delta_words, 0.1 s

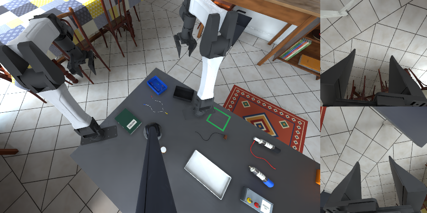R 153 493 556, -2 100 -6, -99 -3 -16, 64. L -421 504 414, 5 100 -2, -98 5 -19, 75. Camera 621, 0 92 39, 100 0 0

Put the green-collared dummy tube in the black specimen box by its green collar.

R left 3 down 2 near 4 tipnear 1 ccw 1 close 42
